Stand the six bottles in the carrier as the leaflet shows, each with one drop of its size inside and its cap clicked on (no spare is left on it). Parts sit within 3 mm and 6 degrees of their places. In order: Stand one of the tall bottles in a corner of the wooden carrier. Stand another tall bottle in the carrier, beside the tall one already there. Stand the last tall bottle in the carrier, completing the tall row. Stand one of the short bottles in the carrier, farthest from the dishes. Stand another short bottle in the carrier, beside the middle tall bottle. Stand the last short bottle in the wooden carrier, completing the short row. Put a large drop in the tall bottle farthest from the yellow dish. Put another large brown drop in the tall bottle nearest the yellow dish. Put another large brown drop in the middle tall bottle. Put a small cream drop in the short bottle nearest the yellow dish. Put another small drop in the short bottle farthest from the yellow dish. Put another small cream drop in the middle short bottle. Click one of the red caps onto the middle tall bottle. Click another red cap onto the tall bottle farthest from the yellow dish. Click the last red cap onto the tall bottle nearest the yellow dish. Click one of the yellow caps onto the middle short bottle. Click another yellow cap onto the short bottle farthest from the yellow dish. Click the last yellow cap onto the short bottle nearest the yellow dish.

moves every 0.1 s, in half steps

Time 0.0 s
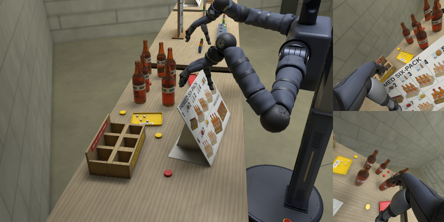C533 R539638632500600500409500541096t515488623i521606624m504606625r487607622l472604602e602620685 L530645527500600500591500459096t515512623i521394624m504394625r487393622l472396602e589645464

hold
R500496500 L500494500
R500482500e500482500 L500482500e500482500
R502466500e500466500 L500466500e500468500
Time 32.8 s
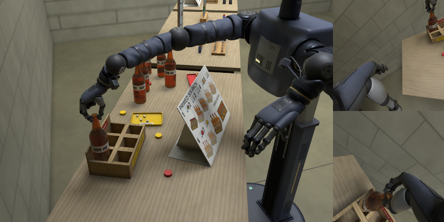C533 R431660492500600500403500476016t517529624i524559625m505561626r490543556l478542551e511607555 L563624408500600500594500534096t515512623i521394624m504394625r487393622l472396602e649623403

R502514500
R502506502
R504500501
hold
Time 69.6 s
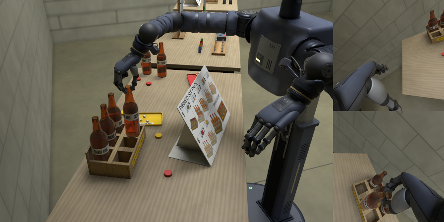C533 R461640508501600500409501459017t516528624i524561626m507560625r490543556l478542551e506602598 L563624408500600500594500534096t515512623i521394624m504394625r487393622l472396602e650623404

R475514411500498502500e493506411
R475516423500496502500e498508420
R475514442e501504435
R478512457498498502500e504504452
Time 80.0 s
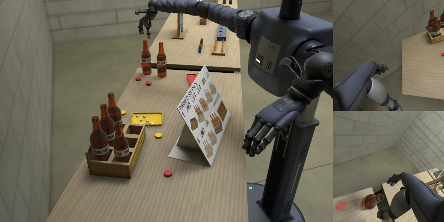C533 R466657718500600500448500585079t515500624i524593626m507593625r490540566l479539560e551605660 L564624408500600500594500534096t515512623i521394624m504394625r487393622l472396602e650623403

hold
R500518498t500508500i500493500m500492500
R500538498t500512500i500489500m500488500
R500548498t500512500i500489500m500488500
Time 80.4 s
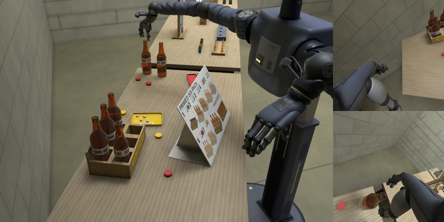C533 R466662717500600500448500585061t515509624i524584626m507584625r490540566l479539560e550606659 L564624408500600500594500534096t515512623i521394624m504394625r487393622l472396602e650623403

R500550500t500511500i500489500m500488500
R500536500t500510500i500488500m500488500
R500520500t500509500i500488500m500488500
Rt500509500i500487500m500488500
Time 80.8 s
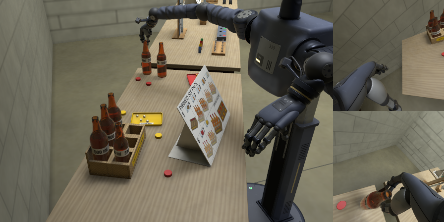C533 R466669718500600500448500585034t515521625i524570626m507569626r490540566l479539560e549608659 L564624408500600500594500534096t515512623i521394624m504394625r487393622l472396602e650623403

R500500498t500510500i500487500m500488500
Rt500511500i500493500m500494500
Rt500506500m499499499
Rt500506498i499495498m499496498r500500499l500500499
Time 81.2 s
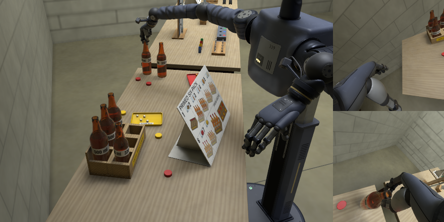C533 R466669717500600500448500585020t515528625i524563626m506562626r490540566l479539560e549608659 L564624408500600500594500534096t515512623i521394624m504394625r487393622l472396602e650623403

Rt501514495i498489496m499491496r500500497l501500497
Rt502520493i497487495m500489495
Rt502520493m500491496r500500497l501501497
Rt503522493i498486496m500489496r500500497
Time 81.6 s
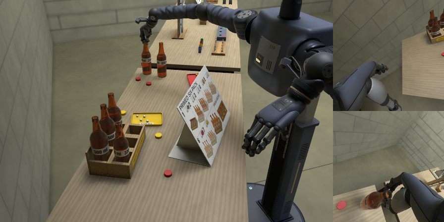C533 R466669718500600500448500585017t515529624i523561626m506560625r490540562l479540556e549608659 L563624408500600500594500534096t515512623i521394624m504394625r487393622l472396602e650623403

Rm499489496r500500497l500500498
Rr500500497l500500498
R500498498i497486495l500500498
Rt502523492r500501497l500501498
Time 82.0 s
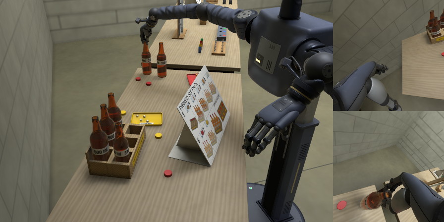C533 R466669717500600500448499585017t515528624i524560626m506559625r490540559l479540554e549608659 L563624408500600500594500534096t515512623i521394624m504394625r487393622l472396602e650623403

hold
hold
R502494498r499501499l500501498
R500488498
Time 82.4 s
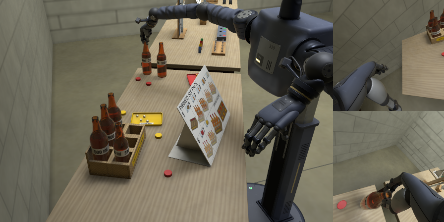C533 R466669717500600500448500585017t515528624i524560626m506559625r490542557l478541551e550608659 L563624408500600500594500534096t515512623i521394624m504394625r487393622l472396602e650623403

R502478492500498500500
R502470480500496500500r500501499
R505464464500492500500
R504458448500488500500
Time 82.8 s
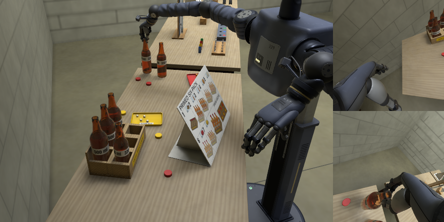C533 R466663712500600501444500583017t515528624i524561626m506559625r490543556l478541551e554605661 L563624408500600500594500534096t515512623i521394624m504394625r487393622l472396602e650623403

R506458432498484500500
R504462417498480500500
R503468405500478500500
R504472397500478500500
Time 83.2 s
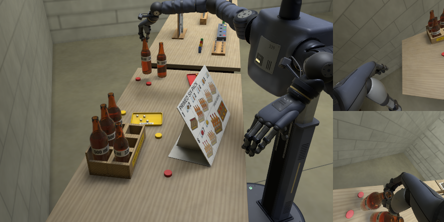C533 R466656693500600501432499573017t515528624i524561626m506559625r490543556l478541551e563601665 L563624408500600500594500534096t515512623i521394624m504394625r487393622l472396602e650623403

R505472395498476500500
R505472395498476500500
R503472394498476500500
R503472394498476500500
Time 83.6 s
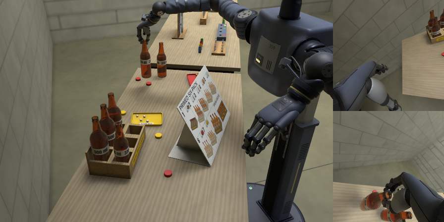C533 R467652672500600501421499561017t515528624i524561626m506559625r490543556l478541551e567599666 L563624408500600500594500534096t515512623i521394624m504394625r487393622l472396602e650623403

R503472394498476500500
R505472395500474500500e496510501
R505472395500474500500
R503472394498476500500
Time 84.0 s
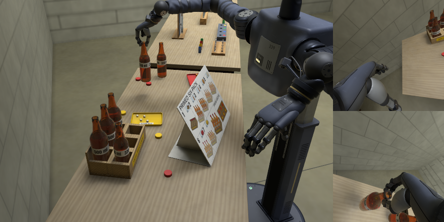C533 R468646646499600501410499543017t515528624i524561626m506559625r490543556l478541551e567600666 L563624408500600500594500534096t515512623i521394624m504394625r487393622l472396602e650623403

R503476394498476498500
R503476394498476498500
R503478394498476500500
R503482394500476500500
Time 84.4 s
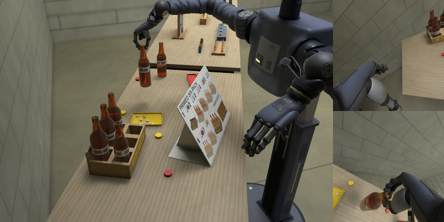C533 R468642623500600500403500526017t515528624i524561626m506559625r490543556l478541551e559602663 L563624408500600500594500534096t515512623i521394624m504394625r487393622l472396602e650623403

R503484396500476500500
R501488394500476500500
R499492394500476500500
R499494394498476500500
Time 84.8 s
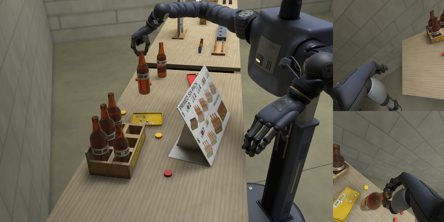C533 R468640599500600501400500507017t515528624i524561626m506559625r490543556l478541551e548605658 L563624408500600500594500534096t515512623i521394624m504394625r487393622l472396602e650623403

R499494394498476500500
R499494394500476500500e441510459
R499496394500476500500e439508451
R499496394498476500500e441510447
